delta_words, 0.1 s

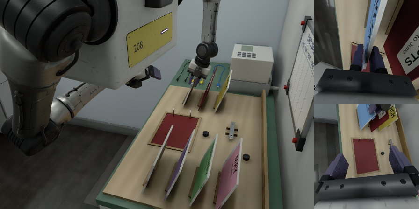R -48 436 904, 55 55 63, 83 -47 -31, 94. L 163 567 1127, -29 95 10, 90 31 -30, 19. Base. Camera 721, -1 52 85, 100 2 0

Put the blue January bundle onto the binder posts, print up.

R right 0 L down 2 tipaway 0 close 19 B500500500
